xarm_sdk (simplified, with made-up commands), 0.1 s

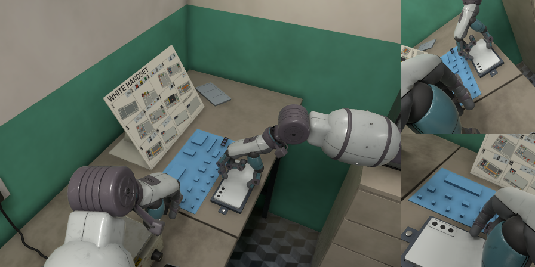R 573 -481 30, -1 22 -98, 100 2 -1, 39, tips 21 18 147, 22 99 148, 9 55 84. L 641 -190 154, 0 0 -100, -2 100 0, 30, tips 21 -33 153, 30 -83 155, 6 -83 154. Base. Camera 368 145 786, 35 -66 -66, -88 -47 0
right.set_servo_cartesian([573.1, -480.9, 30.0, -179.6, -12.8, 91.1])
right.set_gripper_position(277)
right.move_thumb(21.5, 17.5, 146.7)
right.move_index(21.7, 99.0, 148.3)
right.move_middle(8.8, 54.6, 83.8)
left.set_servo_cartesian([641.3, -189.7, 153.6, -179.9, -0.1, -178.7])
left.set_gripper_position(216)
left.move_thumb(21.0, -32.6, 153.1)
left.move_index(29.7, -83.2, 154.6)
left.move_middle(6.0, -83.3, 154.0)
base.move(0.0, 0.0, 0.0)

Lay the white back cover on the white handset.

right.set_servo_cartesian([573.0, -480.9, 30.1, -179.6, -12.8, 91.1])
right.set_gripper_position(291)
right.move_thumb(21.5, 16.5, 148.6)
right.move_index(21.7, 101.0, 151.3)
right.move_middle(8.8, 53.8, 84.4)
left.set_servo_cartesian([641.4, -189.9, 153.3, -179.9, -0.1, -178.7])
left.move_thumb(21.0, -32.7, 152.6)
left.move_index(29.7, -83.3, 154.2)
left.move_middle(6.0, -83.5, 154.1)
